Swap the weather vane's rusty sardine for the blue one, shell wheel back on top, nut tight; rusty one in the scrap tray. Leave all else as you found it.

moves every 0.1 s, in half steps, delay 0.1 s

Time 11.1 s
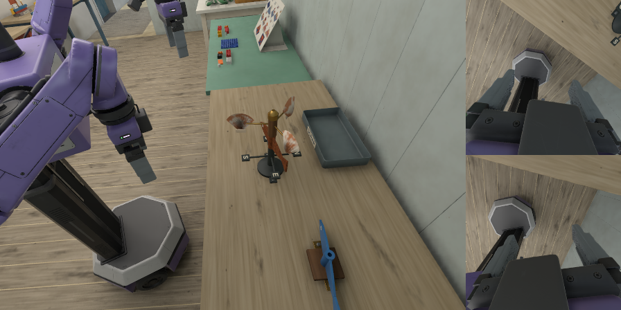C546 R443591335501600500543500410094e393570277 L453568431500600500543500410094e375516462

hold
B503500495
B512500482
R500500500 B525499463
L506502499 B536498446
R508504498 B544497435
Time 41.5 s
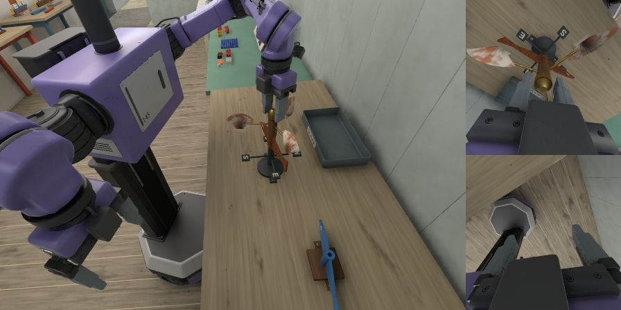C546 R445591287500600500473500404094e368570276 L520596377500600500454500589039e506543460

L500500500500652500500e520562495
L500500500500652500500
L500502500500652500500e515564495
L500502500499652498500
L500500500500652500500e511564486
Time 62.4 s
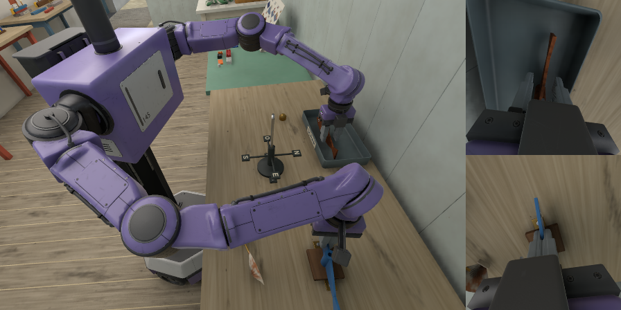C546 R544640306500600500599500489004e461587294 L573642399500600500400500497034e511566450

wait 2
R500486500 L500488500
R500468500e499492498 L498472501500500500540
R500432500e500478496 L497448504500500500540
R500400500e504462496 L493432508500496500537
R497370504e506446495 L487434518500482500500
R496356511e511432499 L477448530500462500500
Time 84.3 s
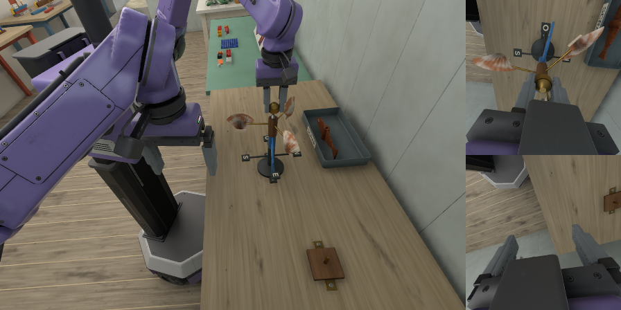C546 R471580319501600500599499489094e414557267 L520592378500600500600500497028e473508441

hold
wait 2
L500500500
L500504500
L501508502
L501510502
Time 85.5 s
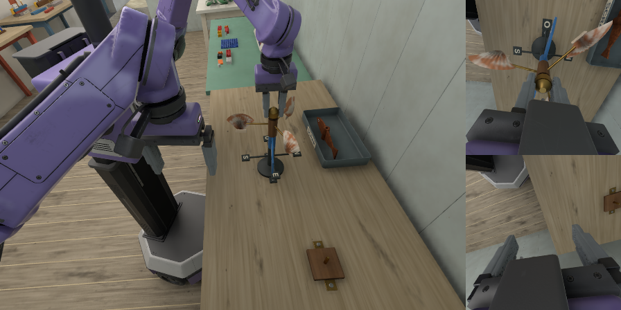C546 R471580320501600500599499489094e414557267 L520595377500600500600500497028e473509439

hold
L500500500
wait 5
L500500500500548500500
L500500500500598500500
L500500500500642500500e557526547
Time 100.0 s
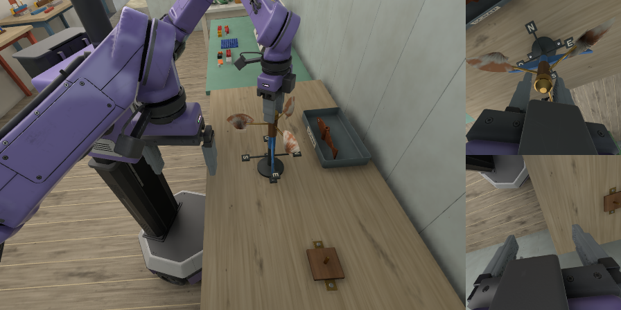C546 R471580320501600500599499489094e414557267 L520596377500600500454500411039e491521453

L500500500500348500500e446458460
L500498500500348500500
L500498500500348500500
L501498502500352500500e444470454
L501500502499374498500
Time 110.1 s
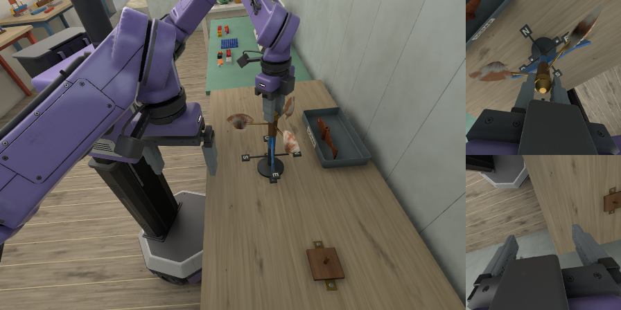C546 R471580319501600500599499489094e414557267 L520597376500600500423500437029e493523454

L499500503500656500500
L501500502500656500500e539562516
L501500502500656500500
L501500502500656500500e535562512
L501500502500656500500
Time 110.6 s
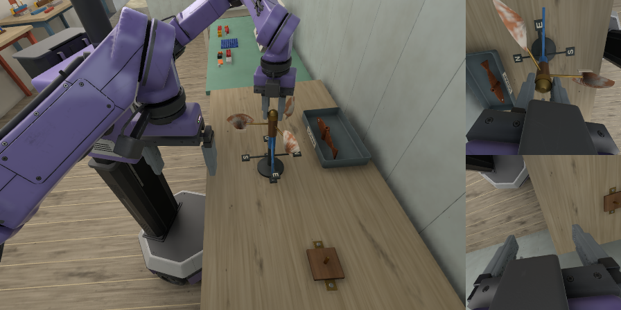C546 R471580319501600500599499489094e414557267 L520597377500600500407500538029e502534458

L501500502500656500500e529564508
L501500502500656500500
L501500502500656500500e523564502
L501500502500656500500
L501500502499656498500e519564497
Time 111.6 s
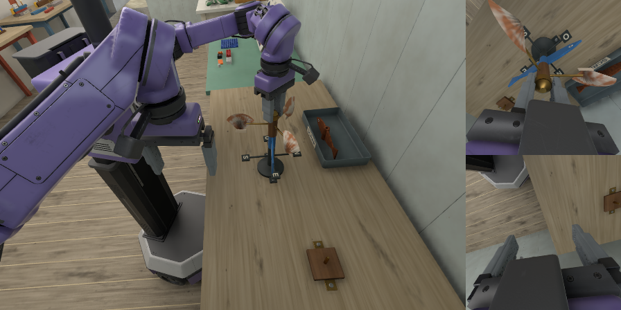C546 R471580319501600500599499489094e414557267 L520597377500600500582500557029e510558459

L500500500498602501500
L500500500498580501500
L500500500500570500500
L500500500500566500500
L500500500500566500500
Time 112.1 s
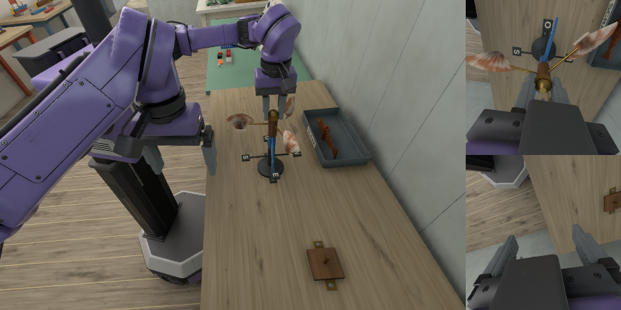C546 R471580320501600500599499489094e414557267 L520597377500600500599500490029e511567456

L500500500500568500500e500532491
L500500500500566500500
L500500500500554500500
L500500500500540500500
L500500500500530500500
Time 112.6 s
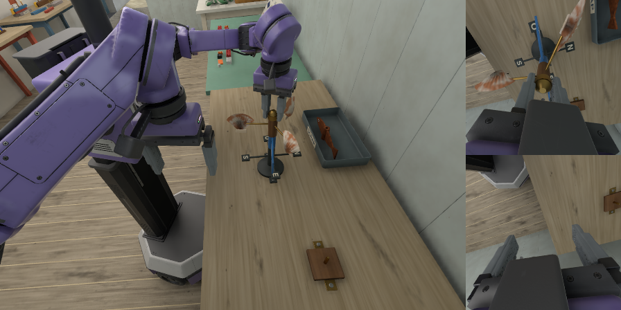C546 R471580320501600500599499489094e414557267 L520597377500600500589500454028e511572455

L500500500500526500500
L500500500500524500500
L500500500500496500500
hold
hold
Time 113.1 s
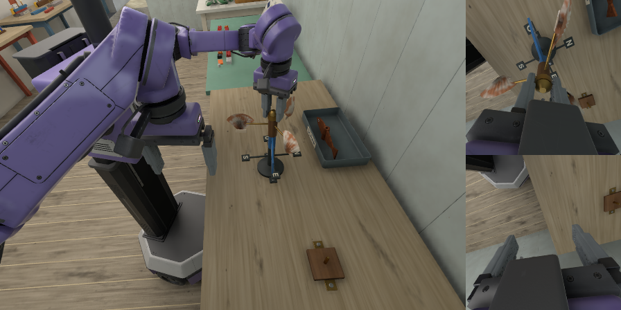C546 R471580320501600500599499489094e414557267 L520597377500600500583500444028e511573454

hold
hold
L500500500500496500521
hold
hold
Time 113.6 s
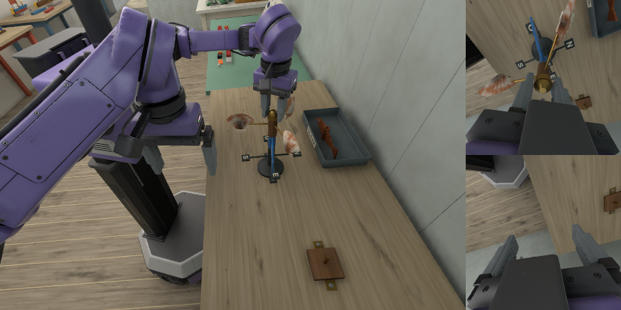C546 R471580320501600500599499489094e414557267 L520597377500600500585500448048e511572454

hold
L500494500
L500484500
L499466503500500500540
L498442505500500500540
L497422517500500500540
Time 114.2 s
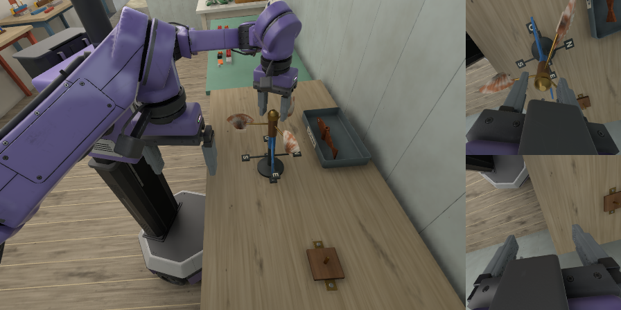C546 R471580320501600500599499489094e414557267 L520595377500600500586500448051e511571454

L494416532500500500512
L489424555
L485442577e490458570
L481462601e487476594
L479480618e481492610
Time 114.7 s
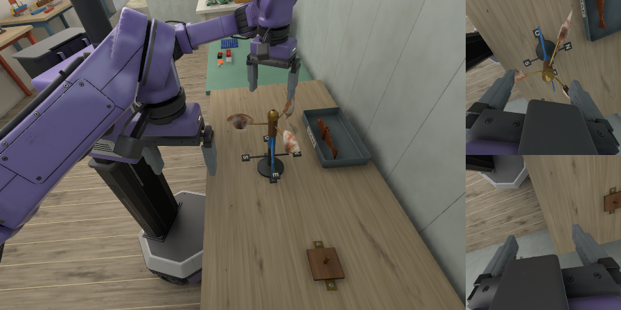C546 R471580319501600500599499489094e414557267 L519580384500600500586500448094e510558461

L475490629
L475496633
L474498631
L476500622
L479500602
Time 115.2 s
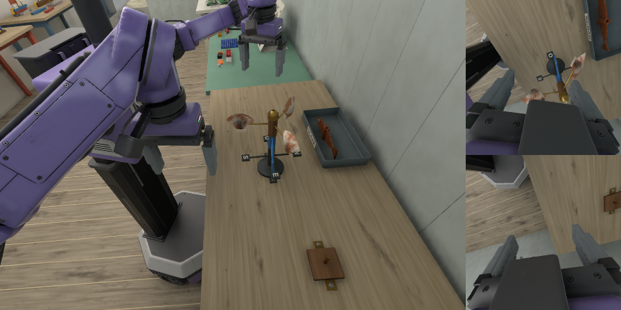C546 R471580320501600500599499489094e414557267 L514578408501600499586499448094e505558484

L484502575
L490502547
L495502525
hold
hold
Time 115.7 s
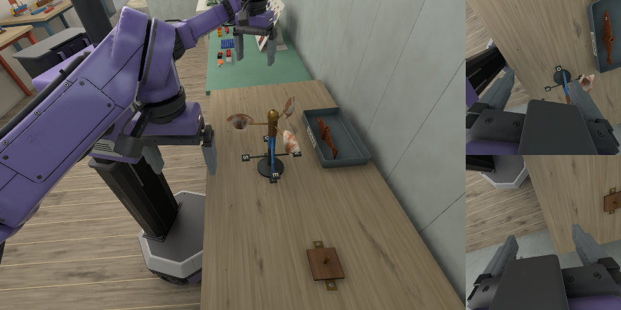C546 R471580320501600500599499489094e414557267 L511578423500600500586499448094e497558498

hold
hold
hold
hold
hold
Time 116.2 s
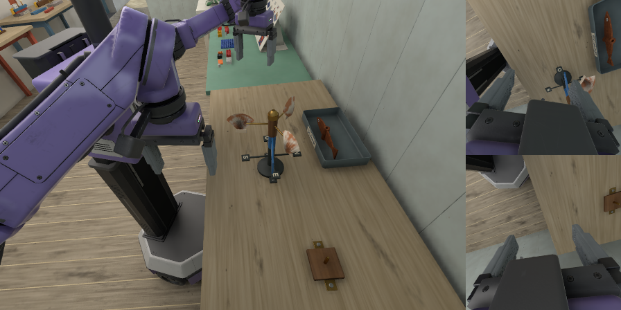C546 R471580320501600500599499489094e414557267 L511578423500600500586500448094e497558498

hold
hold
hold
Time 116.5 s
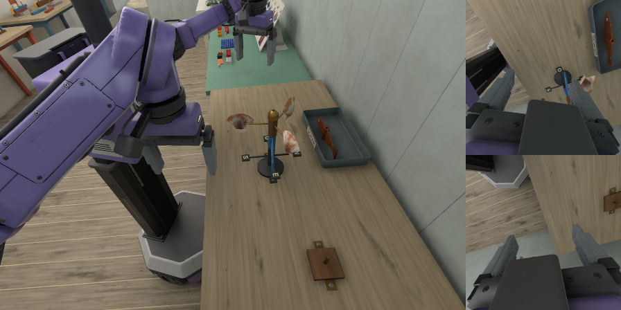C546 R471580320501600500599499489094e414557267 L511578423500600500586500448094e497558498

hold
hold
hold
hold
hold
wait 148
done
